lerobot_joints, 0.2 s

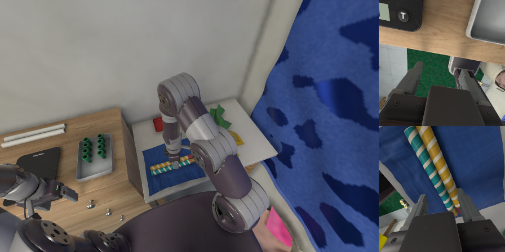R joints -18 52 -4 125 3 7 -59, 379 -84 72, -1 0 -100, 96 -27 -1, 63. L joints 35 5 26 121 -1 29 -35, 295 358 217, 0 1 -100, -1 -100 -1, 79. Torso joints 736. Base. Head -20 52. Camera 13 -24 828, 58 -21 -79, -34 -94 0
{"right_j1.pos": -17.9, "right_j2.pos": 52.1, "right_j3.pos": -3.9, "right_j4.pos": 124.6, "right_j5.pos": 2.6, "right_j6.pos": 7.4, "right_j7.pos": -59.2, "right_grip.pos": 67, "left_j1.pos": 35.4, "left_j2.pos": 4.6, "left_j3.pos": 25.5, "left_j4.pos": 120.5, "left_j5.pos": -0.9, "left_j6.pos": 28.7, "left_j7.pos": -35.2, "left_grip.pos": 84, "t1.pos": 736.3, "forward.pos": 0.0, "left.pos": 0.0, "turn_left.pos": 0.0, "pan.pos": -20.0, "tilt.pos": 52.0}

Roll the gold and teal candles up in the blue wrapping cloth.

{"right_j1.pos": -16.5, "right_j2.pos": 51.0, "right_j3.pos": -3.2, "right_j4.pos": 126.3, "right_j5.pos": 3.2, "right_j6.pos": 6.0, "right_j7.pos": -54.2, "right_grip.pos": 64, "left_j1.pos": 28.5, "left_j2.pos": 0.6, "left_j3.pos": 26.6, "left_j4.pos": 125.6, "left_j5.pos": -0.4, "left_j6.pos": 27.1, "left_j7.pos": -29.2, "left_grip.pos": 80, "t1.pos": 736.3, "forward.pos": 0.0, "left.pos": 0.0, "turn_left.pos": 0.0, "pan.pos": -20.0, "tilt.pos": 52.0}
